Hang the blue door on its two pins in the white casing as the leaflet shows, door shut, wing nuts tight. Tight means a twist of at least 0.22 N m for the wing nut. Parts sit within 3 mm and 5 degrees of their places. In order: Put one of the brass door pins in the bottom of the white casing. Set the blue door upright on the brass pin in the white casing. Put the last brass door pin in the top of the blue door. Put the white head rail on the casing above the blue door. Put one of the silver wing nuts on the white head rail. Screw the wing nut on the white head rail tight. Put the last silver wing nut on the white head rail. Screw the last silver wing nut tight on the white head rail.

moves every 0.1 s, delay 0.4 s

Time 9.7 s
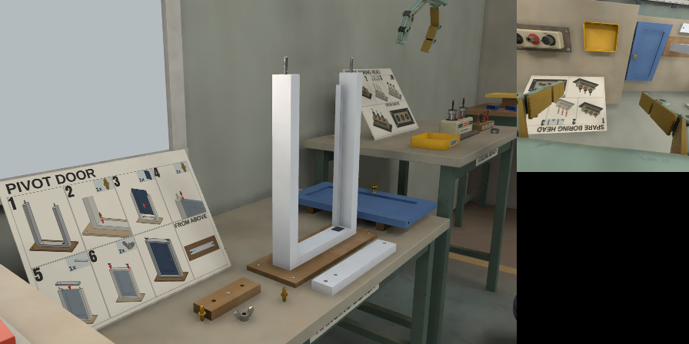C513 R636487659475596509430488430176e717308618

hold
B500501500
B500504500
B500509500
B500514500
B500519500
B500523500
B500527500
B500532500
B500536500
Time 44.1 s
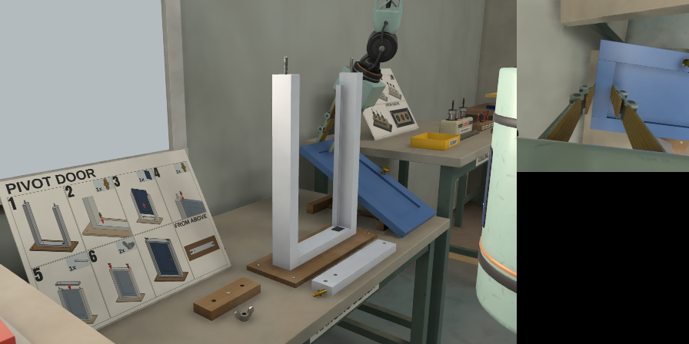C513 R558558608461585535564552444041e596375538

R515480487504499506500
R515480486504499506500
R516481485504499506500
R518480484504499507500
R519480483504500507500
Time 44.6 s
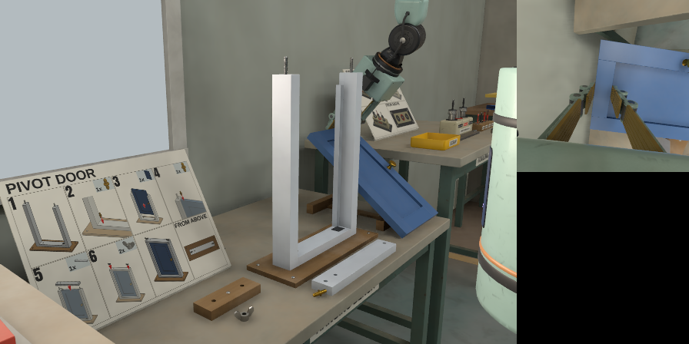C513 R565548602452577543558564450041e607369535

R520481483504499507500
R521482482505499507500
R523482480505499508500
R523483479505499508500
R524484479505499508500
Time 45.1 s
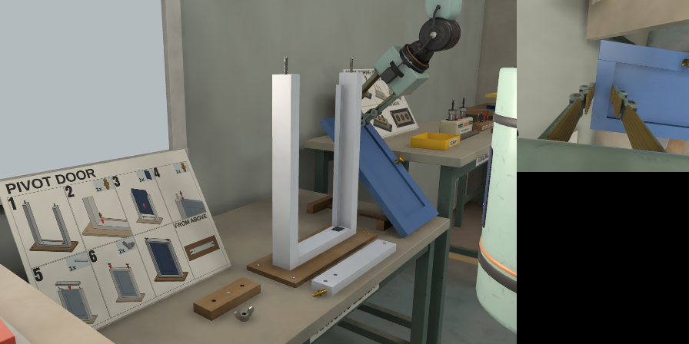C513 R574537594444565551549576457041e621365533

R525485479505499508500
R526487478505499508500
R527488477505499508500
R528489476505499508500
R529490475505498508500
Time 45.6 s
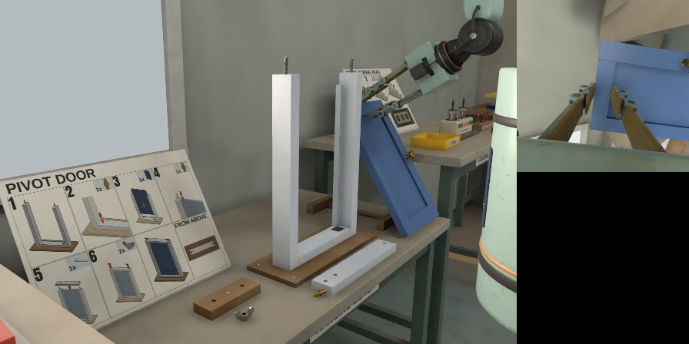C513 R586528583435549558537587468041e641369532

R529491476505499509500
R527490477506499509500
R523485480506499509500
R518478484506499509500
R511474490507499508500
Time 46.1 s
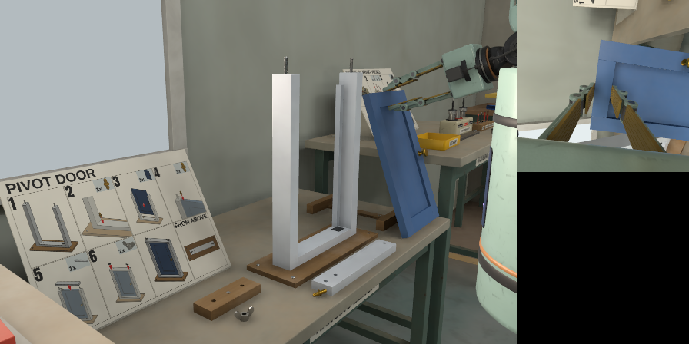C513 R601522571429530563523595481041e667379530

R506472496508500508500
R503473501507500509500
R503477504506500508500
R506485507504501505500
R507491508503501502500
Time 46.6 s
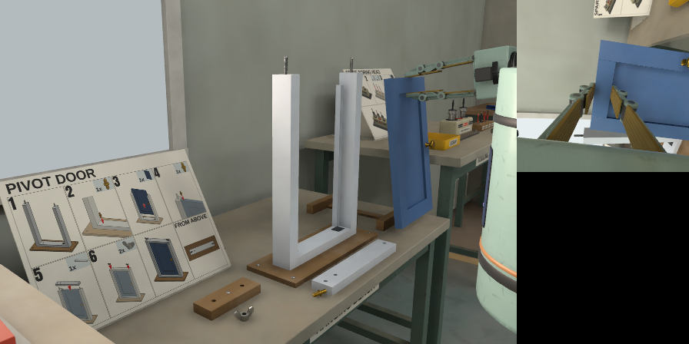C513 R609512564425513565510599492041e681385527

R505495506
hold
hold
R500499499
hold
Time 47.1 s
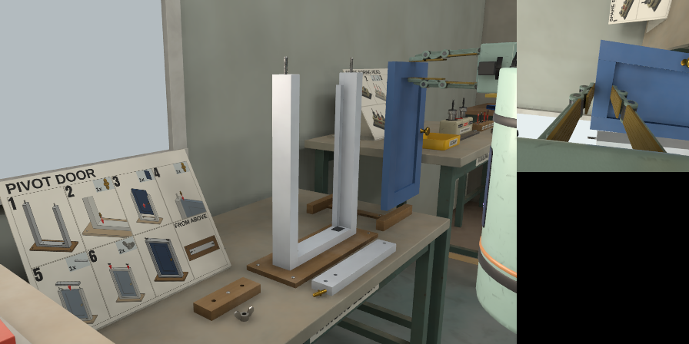C513 R611504567425501566500600499041e684386526

B500505500
B500514500
B500525500
B500535500
B500544500
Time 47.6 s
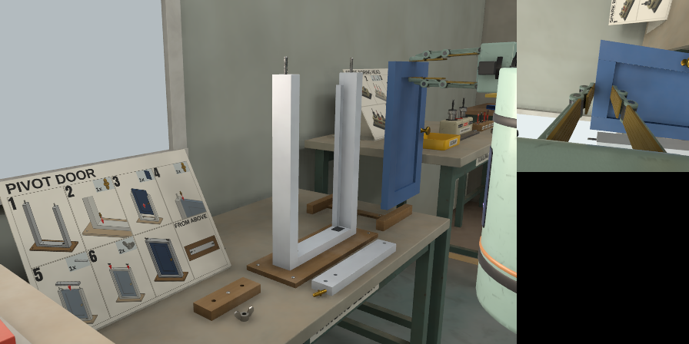C513 R611504567425501566500600499041e683386526

B499552500
B499558500
R500498499501501501500 B500562500
B500565500
B499567500
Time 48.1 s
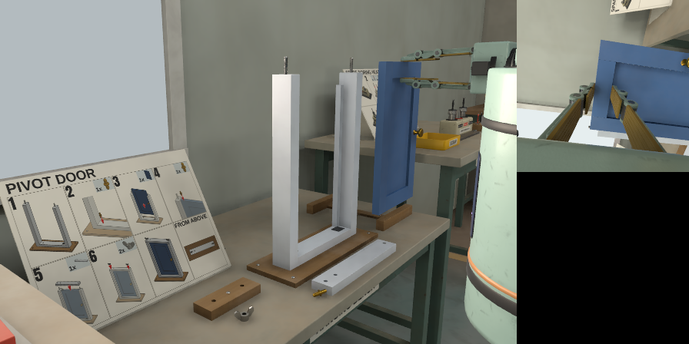C513 R601504555425501566500600499041e674386516

B499567500
B499565500
R500499500501500501500 B500560500
R501499500 B500555500
R500499501501499501500 B499548500
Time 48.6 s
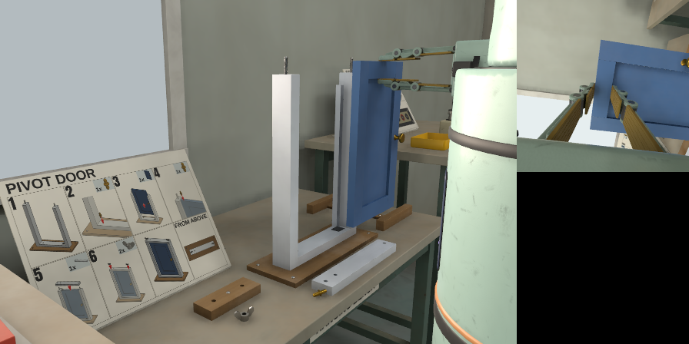C513 R577504527425500567500600499041e649387486

B499540500
B500530500
B500521500
B500510500
hold
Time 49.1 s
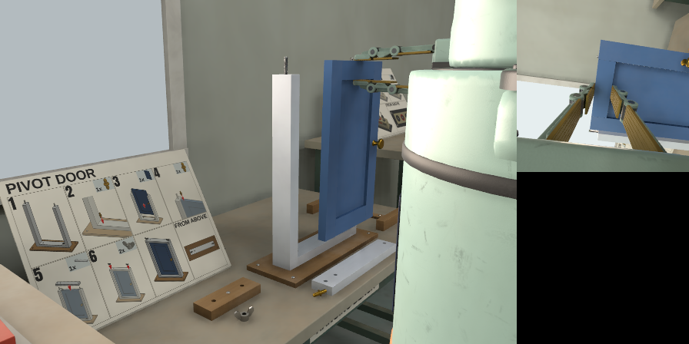C513 R559504506426500567499600500041e631387466

hold
hold
hold
R495499502500503501500
R490498504500506501500
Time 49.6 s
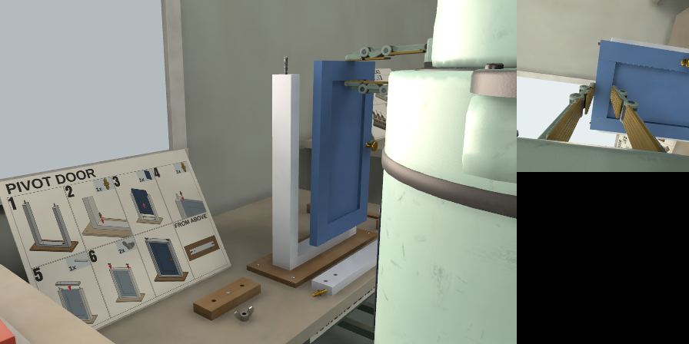C513 R556504502425500566499600500041e628387462

R484498506500509501500
R481499505500511501500
R481500503500510502500
R484500501500507502500
R489502499500504503500
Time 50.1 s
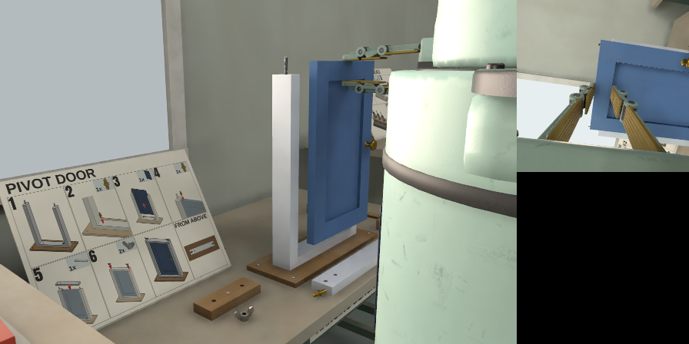C513 R553504504430500571501600501041e625388463

R493504499500502502500
R497505500
R499504500
hold
R500500499
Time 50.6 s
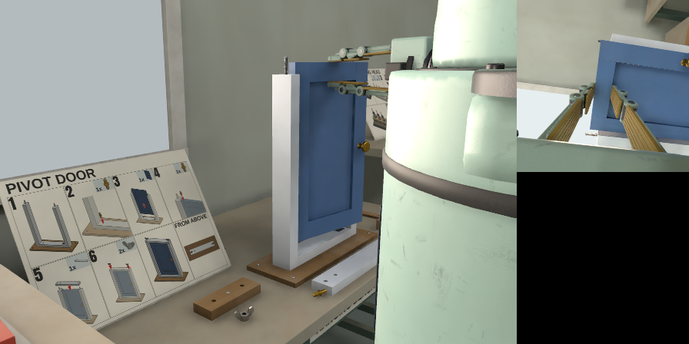C513 R545505505442500581500600500041e609394474

R500499499
hold
hold
R500499500501500500500
hold
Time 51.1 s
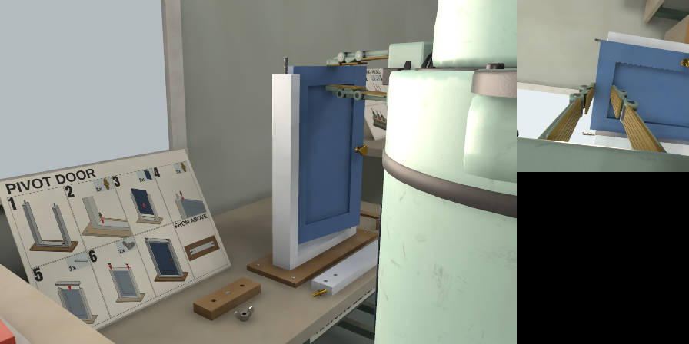C513 R545507504442501581500600499041e609395474

R500500501
R501502501
R501504501
R501505500
R500505500
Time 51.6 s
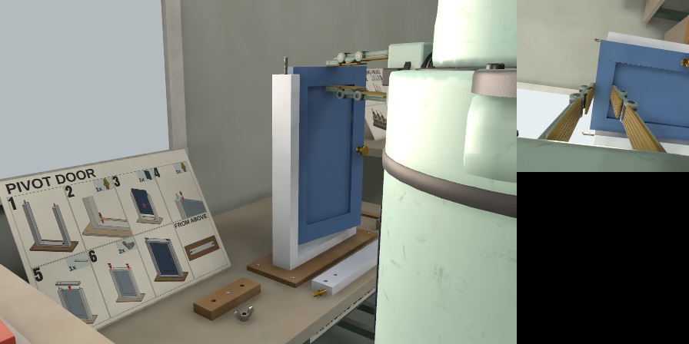C513 R545507505442501581501600500041e609396475

R499498500
hold
hold
hold
hold
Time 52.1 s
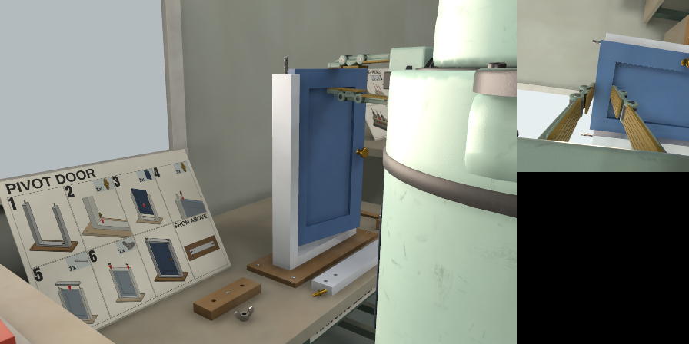C513 R546508505442499581499600500041e610398475

hold
R501495500
R500491500
R500492500
R500496500
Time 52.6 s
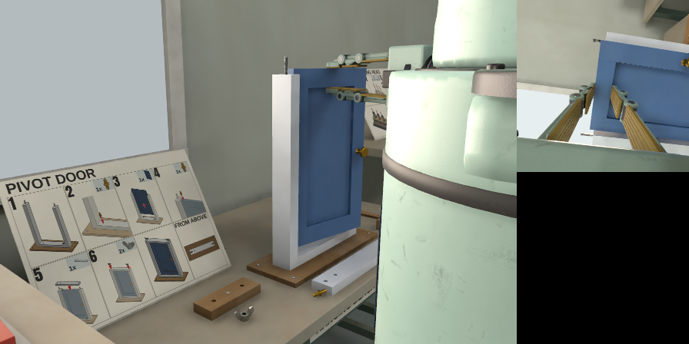C513 R545508505442500581500600500041e609397475

R500500500
R500502500
hold
hold
R500499499
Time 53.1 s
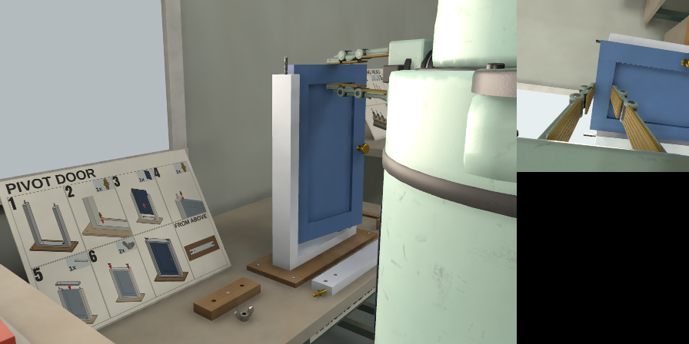C513 R545506505442501581501600500041e609394474

hold
hold
R498500500
R498501499
hold
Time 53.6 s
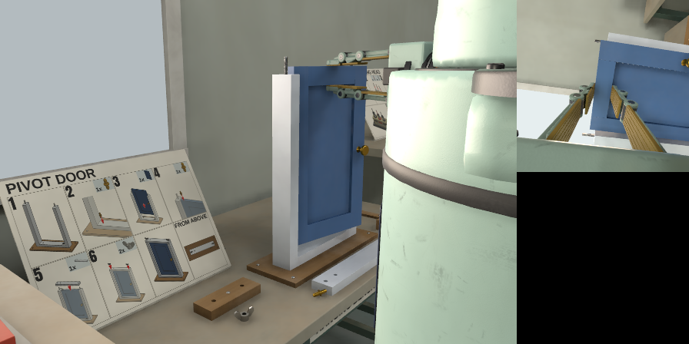C513 R545507505442501581501600500041e609395474

R499499499
hold
hold
hold
R500499501
